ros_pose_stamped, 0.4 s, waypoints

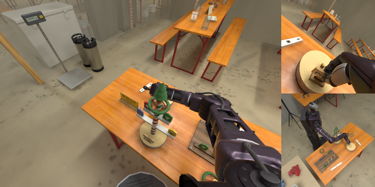R 570 -266 91, 7 -3 -100, 58 -81 6, 1, tips 12 31 105, 20 44 106, 5 46 105, -9 36 47, -18 35 42. Base. Head -13 50. Camera 126 -21 702, 63 -15 -76, -23 -97 0
pose: {position: {x: 0.5704, y: -0.2656, z: 0.0907}, orientation: {x: 0.952, y: 0.305, z: 0.027, w: 0.024}}
gripper: {position: 0.0010}
thumb: {thumb_x: 0.0120, thumb_y: 0.0311, thumb_z: 0.1049}
index: {index_x: 0.0197, index_y: 0.0436, index_z: 0.1056}
middle: {middle_x: 0.0052, middle_y: 0.0459, middle_z: 0.1048}
ring: {ring_x: -0.0088, ring_y: 0.0361, ring_z: 0.0471}
little: {little_x: -0.0185, little_y: 0.0353, little_z: 0.0423}
base: {forward: 0.0000, left: 0.0000, turn_left: 0.000}
head: {pan: -0.234, tilt: 0.866}

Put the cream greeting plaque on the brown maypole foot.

pose: {position: {x: 0.5727, y: -0.2657, z: 0.0821}, orientation: {x: 0.955, y: 0.294, z: 0.017, w: 0.026}}
gripper: {position: 0.0000}
thumb: {thumb_x: 0.0155, thumb_y: 0.0485, thumb_z: 0.0988}
index: {index_x: 0.0177, index_y: 0.0336, index_z: 0.1016}
middle: {middle_x: 0.0047, middle_y: 0.0394, middle_z: 0.1014}
ring: {ring_x: -0.0090, ring_y: 0.0363, ring_z: 0.0470}
little: {little_x: -0.0182, little_y: 0.0353, little_z: 0.0422}
